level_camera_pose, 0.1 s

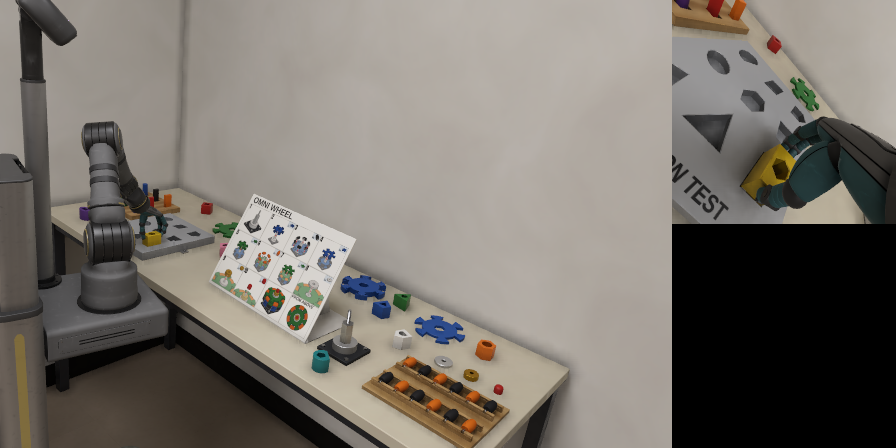R -515 737 1771, 1 100 0, 64 -1 77, 44, tips 13 10 105, 17 67 105, 3 67 105. Base. Camera 1597, 4 33 94, 99 -13 0
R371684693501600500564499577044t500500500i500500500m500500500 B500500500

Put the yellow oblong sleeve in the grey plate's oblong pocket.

R371686693501600500564499577030t500523495i500487498m500491498
